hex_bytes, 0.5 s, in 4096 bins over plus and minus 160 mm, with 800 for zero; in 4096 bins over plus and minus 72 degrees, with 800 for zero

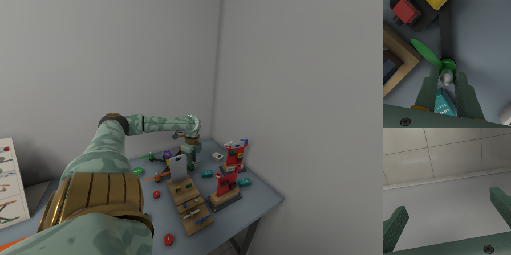R 440 365 -275, 0 100 0, -50 0 86, 110. L 1 439 502, 0 100 0, 52 0 85, 22. Base. Head 60 26. Camera 502, 0 44 90, 100 0 0

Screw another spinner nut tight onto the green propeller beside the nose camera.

8008008008008008000007FB8038037FF8007DCFEE800800800800800
